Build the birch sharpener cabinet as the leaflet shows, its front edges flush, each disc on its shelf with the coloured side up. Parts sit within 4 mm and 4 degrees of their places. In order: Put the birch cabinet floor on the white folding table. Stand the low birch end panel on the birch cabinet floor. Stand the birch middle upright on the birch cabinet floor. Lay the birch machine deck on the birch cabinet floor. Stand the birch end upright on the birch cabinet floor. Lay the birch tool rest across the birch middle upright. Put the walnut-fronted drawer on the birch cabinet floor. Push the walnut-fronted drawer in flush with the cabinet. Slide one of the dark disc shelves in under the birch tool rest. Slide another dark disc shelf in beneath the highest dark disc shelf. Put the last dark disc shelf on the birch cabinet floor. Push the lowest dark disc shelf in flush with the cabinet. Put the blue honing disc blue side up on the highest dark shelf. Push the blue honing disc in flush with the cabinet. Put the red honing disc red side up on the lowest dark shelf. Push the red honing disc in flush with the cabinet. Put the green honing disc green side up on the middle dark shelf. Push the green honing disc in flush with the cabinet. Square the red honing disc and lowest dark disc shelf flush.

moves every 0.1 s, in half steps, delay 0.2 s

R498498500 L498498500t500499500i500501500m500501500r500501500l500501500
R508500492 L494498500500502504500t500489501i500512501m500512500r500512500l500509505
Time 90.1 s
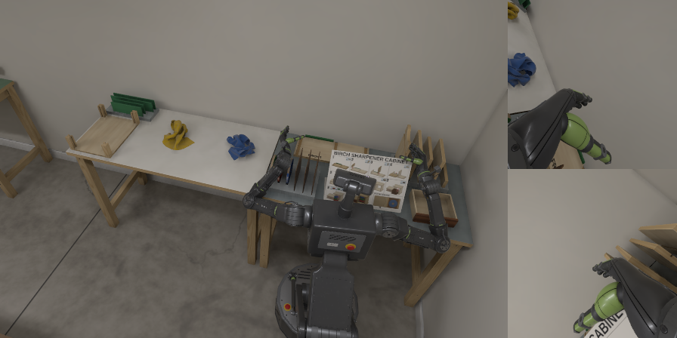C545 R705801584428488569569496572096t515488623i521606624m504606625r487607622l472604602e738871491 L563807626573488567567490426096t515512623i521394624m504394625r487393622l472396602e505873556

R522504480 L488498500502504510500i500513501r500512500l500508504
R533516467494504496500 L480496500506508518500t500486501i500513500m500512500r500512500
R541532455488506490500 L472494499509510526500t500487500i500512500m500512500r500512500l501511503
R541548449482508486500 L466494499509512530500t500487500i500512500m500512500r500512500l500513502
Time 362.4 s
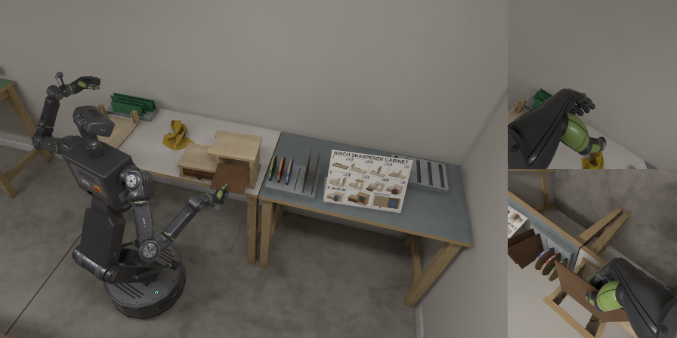C545 R472839551549485586523597504000t513538624i519552625m503549624r488547619l473548609e390845461 L286766677594526523524500403060t515490624i521415626m504416626r487415622l472413609e216818613

Rt509535482
R498498502
R498500502502500502500
R500500502502502502500
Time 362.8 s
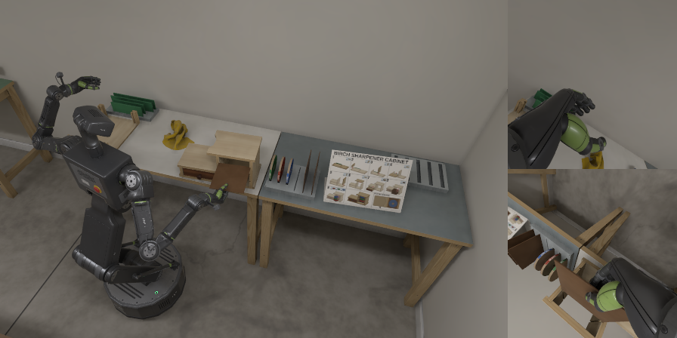C545 R472838551549485586523597504000t513538624i519552625m503549624r488547619l473548609e390845461 L286766677594526523524500403060t515490624i521415626m504416626r487415622l472413609e216818613

R500500502
R498500504500502500500
R498500504
R498498504500502500500
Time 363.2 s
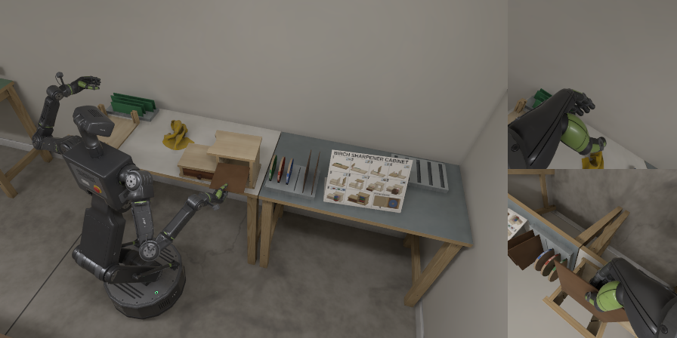C545 R472838551550485585522597504000t514538624i519552625m503549624r488547619l473548609e389846462 L286766677594526523524500403060t515490624i521415626m504416626r487415622l472413609e216818613

hold
hold
R504498500500498498500
R508498498498496498500
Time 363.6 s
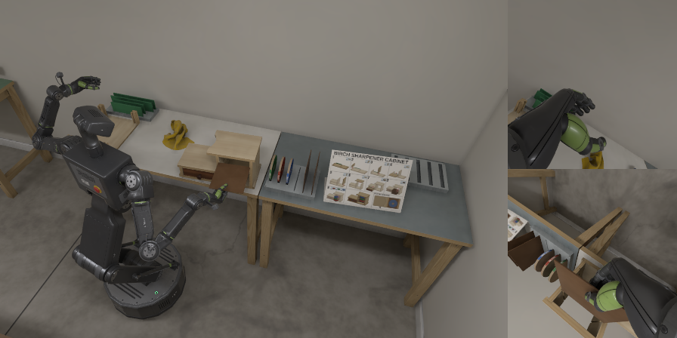C545 R471839551552485584522597504000t514538624i519552625m503549624r488547619l473548609e389847462 L286766677594526523524500403060t515490624i521415626m504416626r487415622l472413609e216818613

R508498498
R504500498500498500500
hold
hold
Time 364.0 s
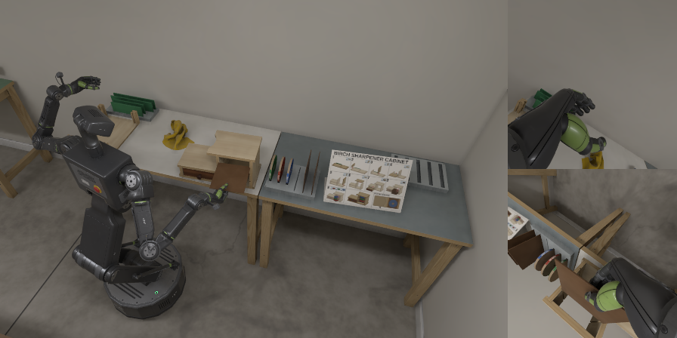C545 R472838551550485586523597503000t514538624i519552625m503549624r488547619l473548609e390845461 L286766677594526523524500403060t515490624i521415626m504416626r487415622l472413609e216818613

R502498498500500498500
R504500496498500496500
hold
hold
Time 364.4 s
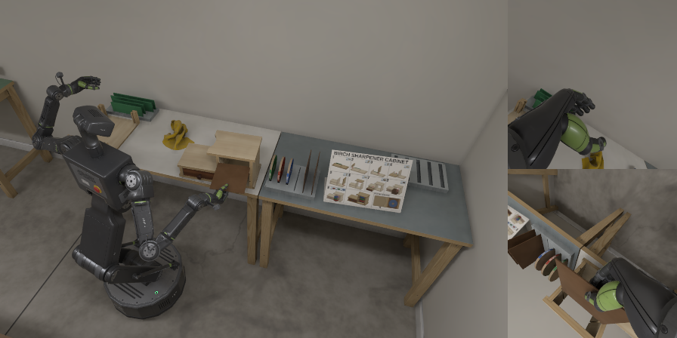C545 R472838550549485586524597503000t515538624i519553625m503549624r488547619l473548609e390845461 L286766677594526523524500403060t515490624i521415626m504416626r487415622l472413609e216818613

hold
R500498502500500498500
R500498502498502498500
Rt506534482i501485493m502489494
R502498500500500500500
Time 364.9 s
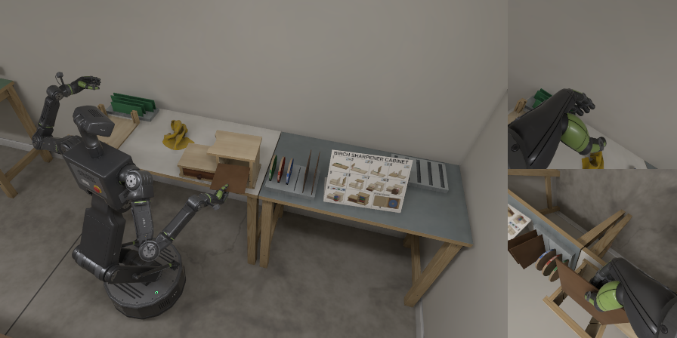C545 R473839550549485586526597502000t515538624i519553625m503549624r488547619l473548609e389845461 L286766677594526523524500403060t515490624i521415626m504416626r487415622l472413609e216818613

hold
Ri498488495m499491495
hold
R500500502502500502500
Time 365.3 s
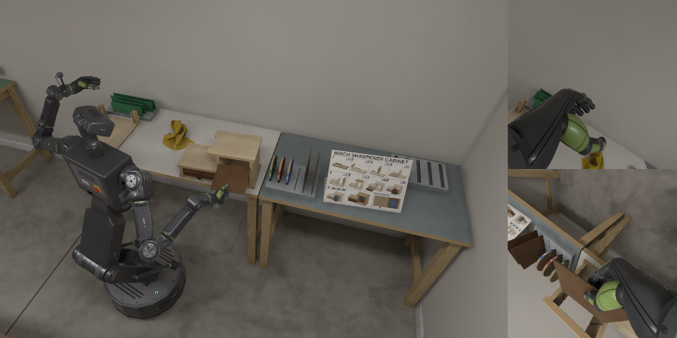C545 R473838550549486586526597501000t517538624i522553625m506550625r488547619l473548609e390845461 L286766677594526523524500403060t515490624i521415626m504416626r487415622l472413609e216818613

R498500504504502504500i499485493m501489494
R498500502
hold
R500500500502500500500t502533483i499487494m497490495
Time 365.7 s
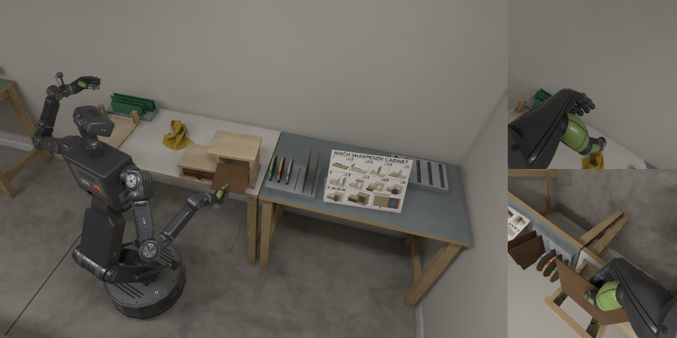C545 R472839551550485585524597502000t517539624i521553625m507551625r488547619l473548609e389846461 L286766677594526523524500403060t515490624i521415626m504416626r487415622l472413609e216818613

hold
hold
R498498502498502498500t502532483i499485493m498489494
R496498504496504496500
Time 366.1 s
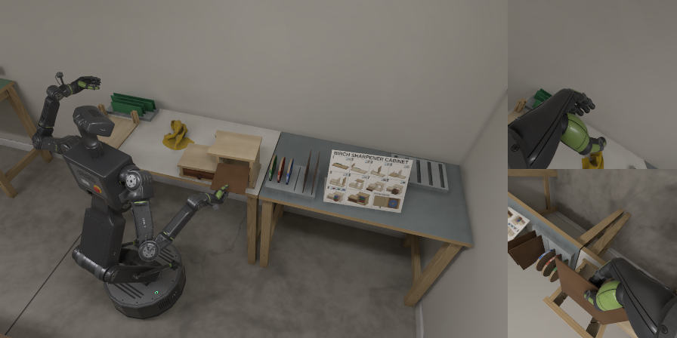C545 R472839550550485585524597503000t517540624i521554625m506551625r488547619l473548609e389846462 L286766677594526523524500403060t515490624i521415626m504416626r487415622l472413609e216818613

R496498506m500488493
R498498504500502498500
R500498502t501532483i498486494m502488493
hold
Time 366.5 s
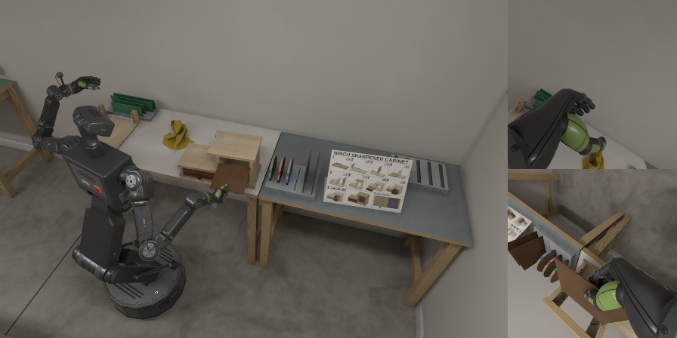C545 R471839551551486585526597501000t518540624i522554625m503550625r488547619l473548609e389847462 L286766677594526523524500403060t515490624i521415626m504416626r487415622l472413609e216818613

R500498502
R500498502502502500500t499532483m498489494r501498499
R500498502
R500498502500502500500
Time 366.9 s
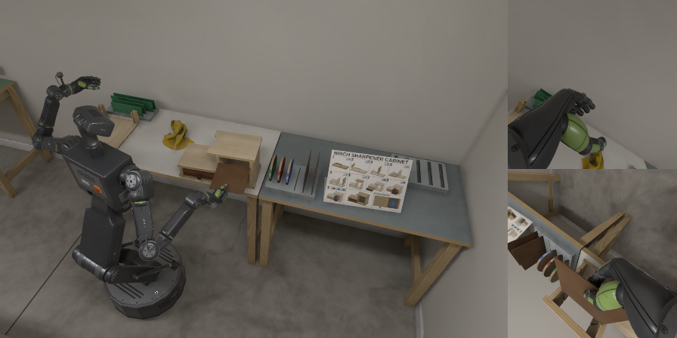C545 R471838551552486584526597500000t519539624i523554625m508551625r488547619l473548609e388847463 L286766677594526523524500403060t515490624i521415626m504416626r487415622l472413609e216818613

R498500502t499532483m500488493
R498500504500502500500
R498500504
R498498502502502500500i497487494m496489494
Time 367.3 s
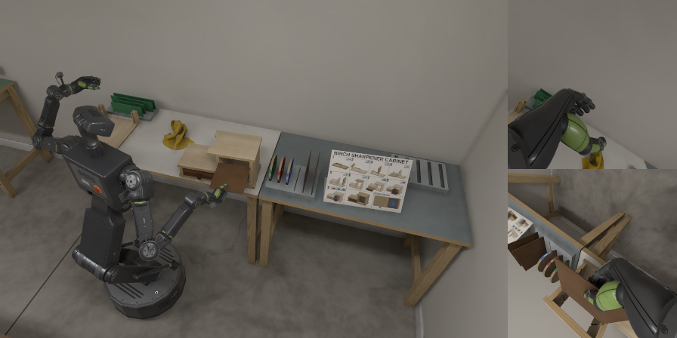C545 R471838552553486584526597500000t518539624i523554625m508551625r489547619l473548609e388848464 L286766677594526523524500403060t515490624i521415626m504416626r487415622l472413609e216818613

hold
hold
Rt500531484i499484493m500487493
hold
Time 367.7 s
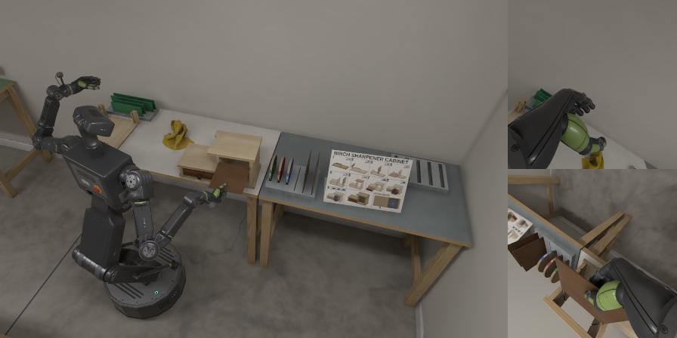C545 R470838552554486583526597500000t516540624i520555625m505551625r488547619l473548609e388849464 L286766677594526523524500403060t515490624i521415626m504416626r487415622l472413609e216818613

R502500502
R504500510
R506500522t499531484i499484493m503487493
R509500534502502500500
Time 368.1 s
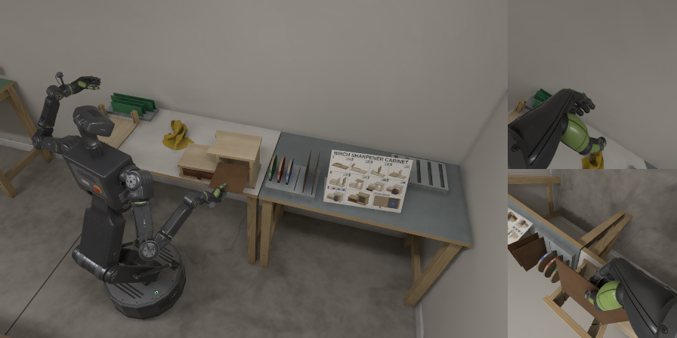C545 R470839553554485583526597500000t516540624i521554625m502550625r488547619l473548609e388849464 L286766677594526523524500403060t515490624i521415626m504416626r487415622l472413609e216818613

R509502542
R509500548i500483493m501487493e535516531
R511498552
R513498556502500500500i502482492
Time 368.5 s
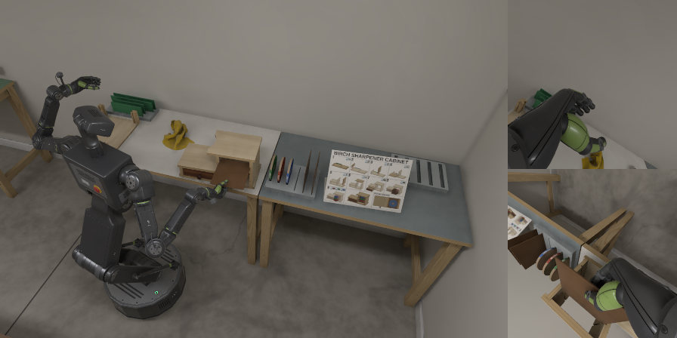C545 R472839560555485582526597500000t516540624i519554625m504551625r488547619l473548609e392853470 L286766677594526523524500403060t515490624i521415626m504416626r487415622l472413609e216818613

R513500560i503481491
R513498564
R515498564
R515498564i500484492
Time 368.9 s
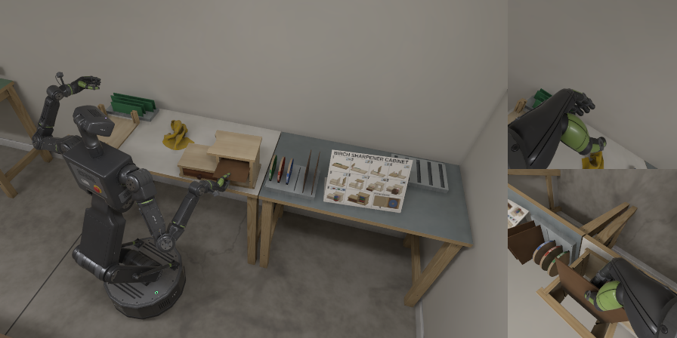C545 R474839575554485583526596501000t517539624i520553625m505550625r488547619l473548609e403857482 L286766677594526523524500403060t515490624i521415626m504416626r487415622l472413609e216818613

R513496564
R513496564502502500500
R513496562
R513496554t497531483i499485493m500487492r500498498
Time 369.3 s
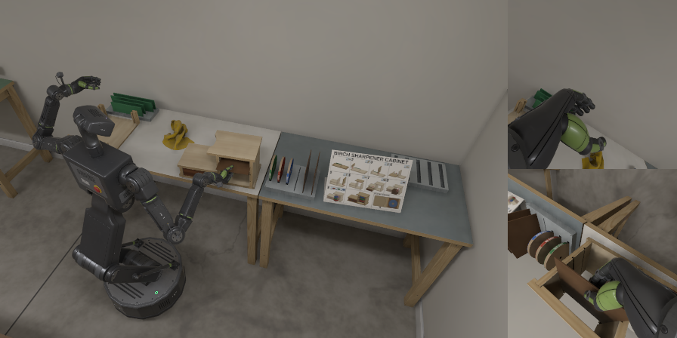C545 R477839588554485583526596500000t517539624i521554625m505550625r489547619l473548609e410859492 L286766677594526523524500403060t515490624i521415626m504416626r487415622l472413609e216818613

R511496544
R504496524
hold
R500496498t496531484i500484492m499487492r500499499
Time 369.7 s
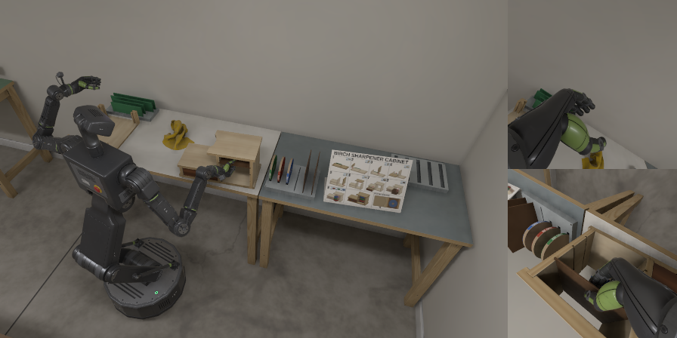C545 R479838600555485582527596500000t517540624i520554625m506551625r488547618l473548609e415861505 L286766678594526523524500403060t515490624i521415626m504416626r487415622l472413609e216818613

hold
Ri498485493m500486492
Ri494489496m503487492
R500494496
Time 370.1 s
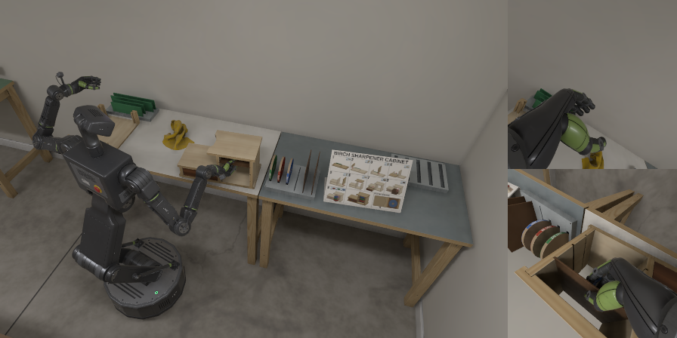C545 R479839600555485582526597501000t517539624i527554625m502550624r488547618l473548609e415861505 L286766678594526523524500403060t515490624i521415626m504416626r487415622l472413609e216818613

R498496494i496484493r501499500
hold
R500496496i498482492
R500496498i499481492r500498499
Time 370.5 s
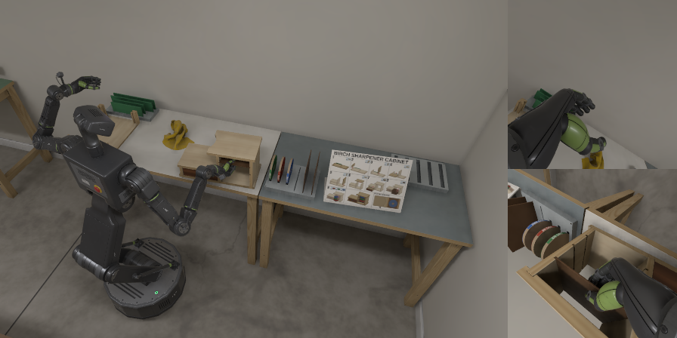C545 R479838599555484582527596501000t515540624i521555625m503551625r488548618l473548609e415861505 L286766678594526523524500403060t515490624i521415626m504416626r487415622l472413609e216818613

hold
Ri494486494
Ri491491496m501488493
R500494502i492486494
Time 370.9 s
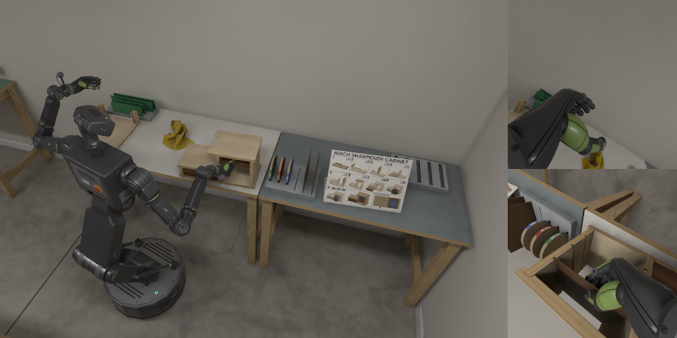C545 R479839599555485582526597501000t517539624i530554625m504550624r488547618l473548609e414861505 L286766678594526523524500403060t515490624i521415626m504416626r487415622l472413609e216818613

R500496504i496482492m501486492
hold
hold
R500498500500500500500t498523489i498486494m500489494r500499500
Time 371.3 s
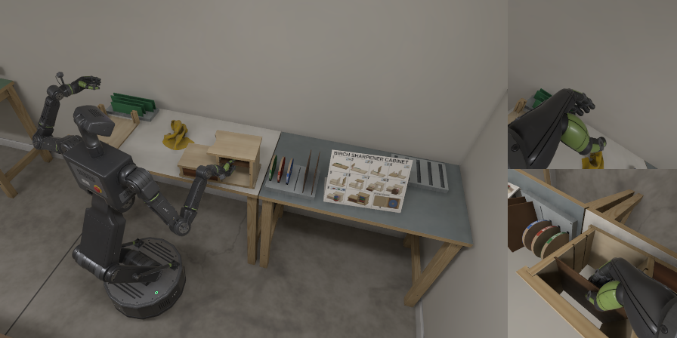C545 R479838599555485582526596500000t515540624i522555626m505552625r488548618l473548609e415861505 L286766678594526523524500403060t515490624i521415626m504416626r487415622l472413609e216818613

Rt499508497i499495498m500496498
Rt500499500i500501500m500501500r500501500l500501500
Rt500497500i500503500m501504500r500503500l500503500
Rt500495500i500505500m501505500r500504500l499505500
Rt500488500i500511499m501513500r499517502l499518501
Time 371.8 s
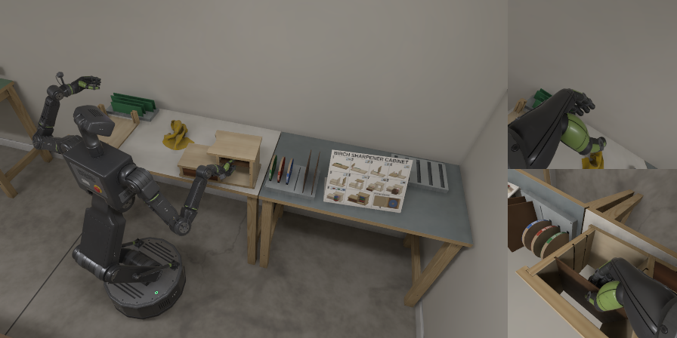C545 R479838600555485582526596500001t515539624i522556626m504552625r488548619l473548609e415860505 L286766678594526523524500403060t515490624i521415626m504416626r487415622l472413609e216818613

Rt500490500i499511499m500512500r500514502l499517501
Ri499506499m500508500r500511502l500512500
Ri499500500r500504501l500506499
R500500498
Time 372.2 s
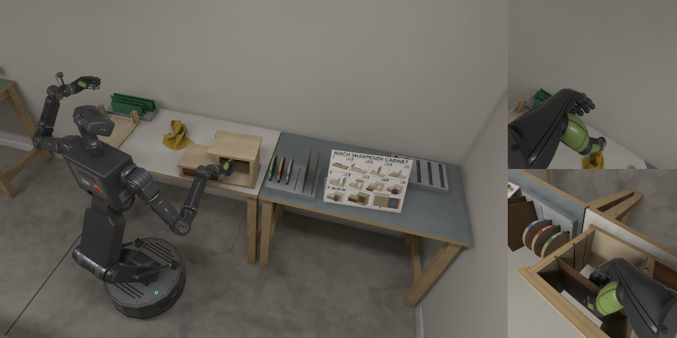C545 R479838600555484582527596501024t515528624i522568625m505566625r487564621l472565610e415860505 L286766678594526523524500403060t515490624i521415626m504416626r487415622l472413609e216818613

hold
Rm499500500r500501500
hold
hold
hold
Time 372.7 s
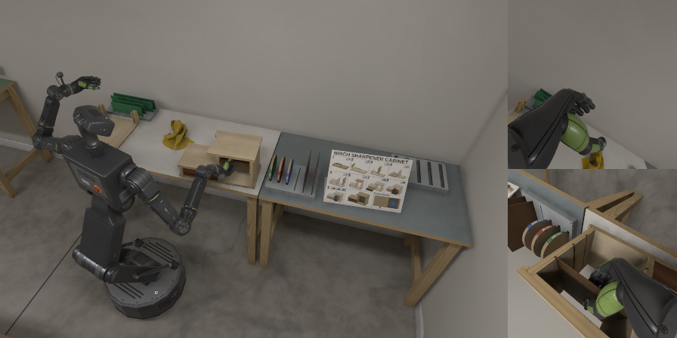C545 R479838600555485582526596500025t515527624i521567625m504567625r487567621l472569609e415861505 L286766678594526523524500403060t515490624i521415626m504416626r487415622l472413609e216818613

hold
R502500498
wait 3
R496498480
R491498456
R487500434
R487506424502498502500
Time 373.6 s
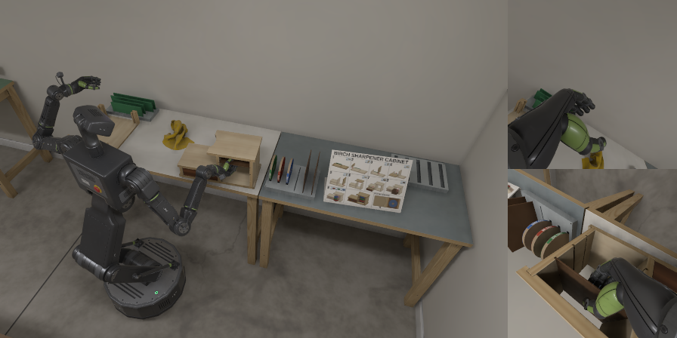C545 R479838598555485582526596500025t515527624i521567625m504567625r487567621l472569609e414861504 L286766678594526523524500403060t515490624i521415626m504416626r487415622l472413609e216818613

R495530438506496510500
R503554460512496520500
R509564470519500526500
R513562470521502528500
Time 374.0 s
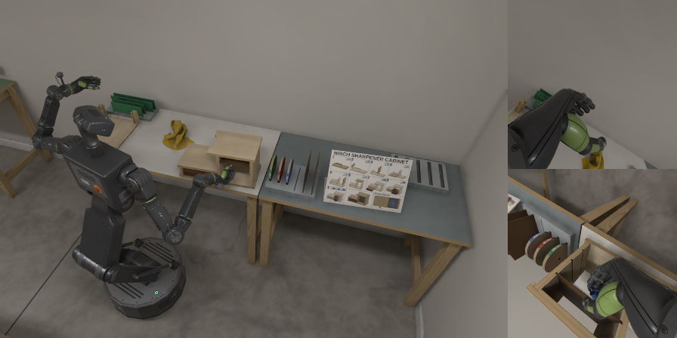C545 R477843583554485583521598504025t515527624i521567625m504567625r487567621l472569609e406859488 L286766677594526523523500403060t515490624i521415626m504416626r487415622l472413609e216818613

R515552466521506528500
R513544460521508528500
R511536452519510528500
R511530448519512528500
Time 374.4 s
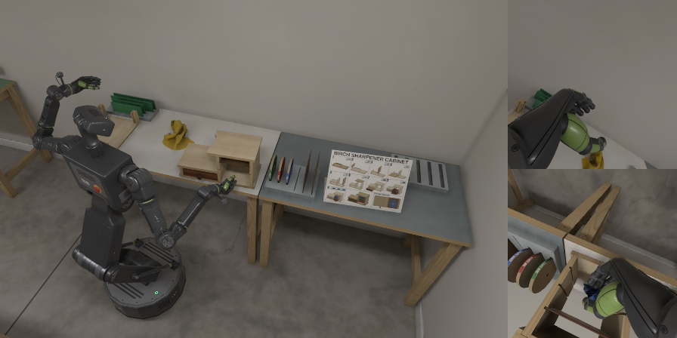C545 R480856576560484578500598520025t515527624i521567625m504567625r487567621l472569609e398860483 L286766677594526523524500403060t515490624i521415626m504416626r487415622l472413609e216818613

R507524446517512530500
R503518446517512530500
R497512448517512530500
R489510450515510530500
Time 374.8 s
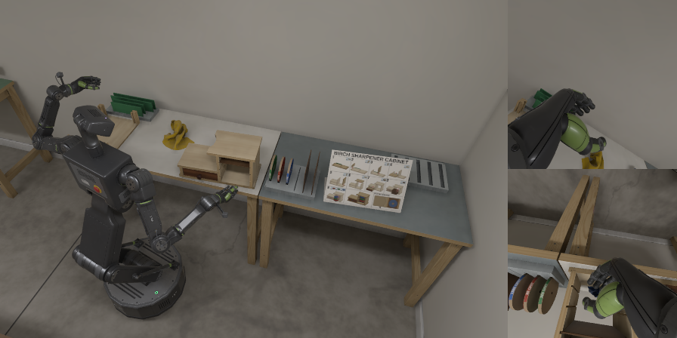C545 R482862566568488572484593532025t515527624i521567625m504567625r487567621l472569609e394859479 L286766677594526523524500403060t515490624i521415626m504416626r487415622l472413609e216818613

R479508452513508530500
R469508459513506532500
R457512465511502534500
R445518469511500534500
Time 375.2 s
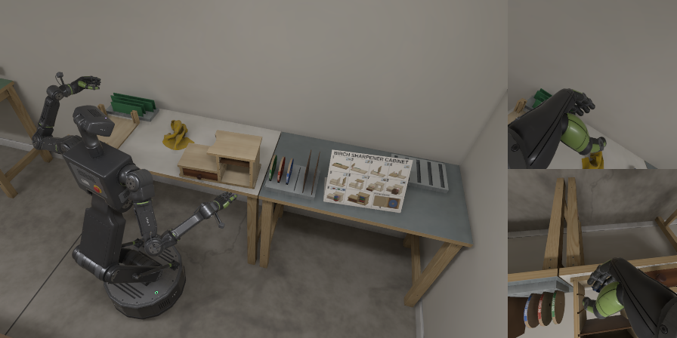C545 R479864554576497565466583544025t515527624i521567625m504567625r487567621l472569609e388857475 L286766677594526523524500403060t515490624i521415626m504416626r487415622l472413609e216818613

R435526471511498532500
R429528473511498528500
R442526479508500522500
R460520487504500514500
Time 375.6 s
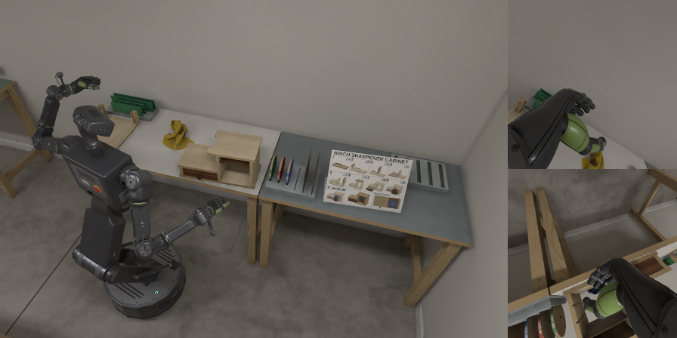C545 R467869547575510565447568551025t515527624i521567625m504567625r487567621l472569609e379855470 L286766677594526523524500403060t515490624i521415626m504416626r487415622l472413609e216818613

R482510494502500506500
R496504498
hold
hold
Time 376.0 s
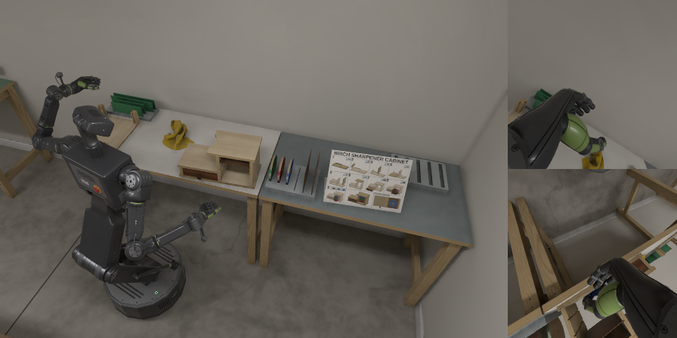C545 R457873543574516566440559554025t515527624i521567625m504567625r487567621l472569609e370853468 L286766677594526523524500403060t515490624i521415626m504416626r487415622l472413609e216818613

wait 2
R504500502
hold
R502502502
hold
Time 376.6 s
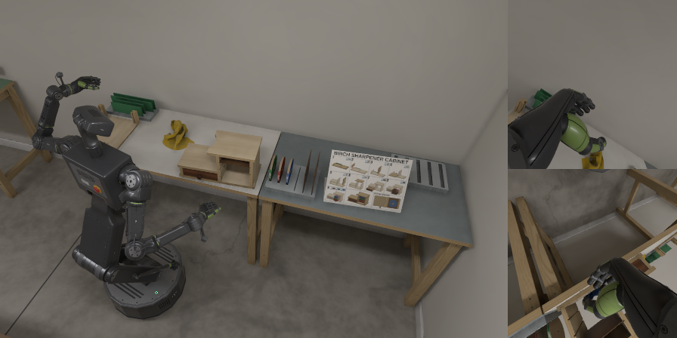C545 R458873543574516566440559554025t515527624i521567625m504567625r487567621l472569609e370853468 L286766677594526523524500403060t515490624i521415626m504416626r487415622l472413609e216818613

hold
hold
B499498501
B497492506
B494483512
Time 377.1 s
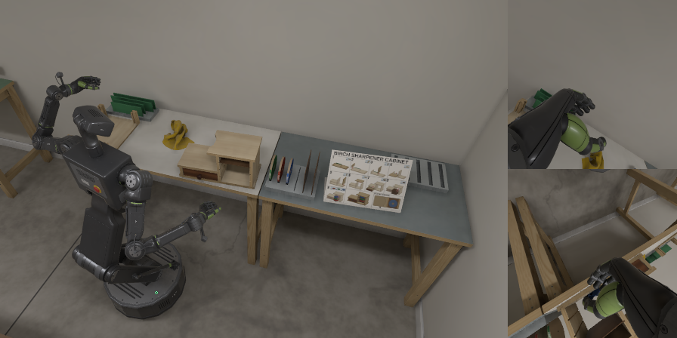C545 R458874543574516566440559554025t515527624i521567625m504567625r487567621l472569609e370853468 L286766677594526523524500403060t515490624i521415626m504416626r487415622l472413609e216818613

B491474519
R508502494 B489466524
B487459530
B484452535
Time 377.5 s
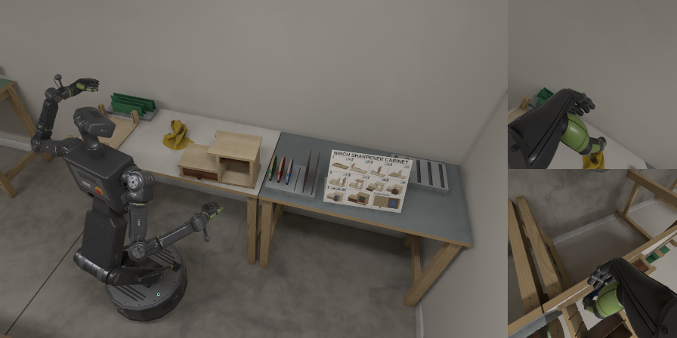C545 R461873543572516568438559551025t515527624i521567625m504567625r487567621l472569609e377854464 L285766672593526526527500404060t515490624i521415626m504416626r487415622l472413609e218817604

B483447539
B482442542
B481438544
B480436546
